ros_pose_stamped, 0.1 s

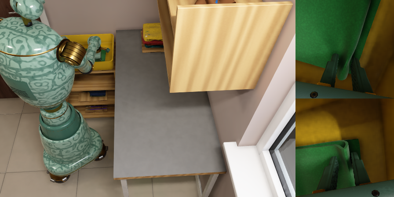R 507 -48 724, 15 3 -99, -87 -46 -15, 24. L 405 160 726, 14 8 -99, -88 -46 -16, 24. Base. Camera -738 -1020 2193, 57 26 -78, 42 -91 0
right_pose: {position: {x: 0.5065, y: -0.0481, z: 0.7239}, orientation: {x: -0.853, y: 0.515, z: -0.059, w: 0.051}}
right_gripper: {position: 0.0245}
left_pose: {position: {x: 0.4046, y: 0.1599, z: 0.7256}, orientation: {x: -0.852, y: 0.517, z: -0.038, w: 0.071}}
left_gripper: {position: 0.0239}
base: {forward: 0.0000, left: 0.0000, turn_left: 0.000}

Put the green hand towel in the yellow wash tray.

right_pose: {position: {x: 0.5063, y: -0.0483, z: 0.7241}, orientation: {x: -0.853, y: 0.515, z: -0.059, w: 0.051}}
left_pose: {position: {x: 0.4046, y: 0.1601, z: 0.7256}, orientation: {x: -0.852, y: 0.517, z: -0.038, w: 0.071}}
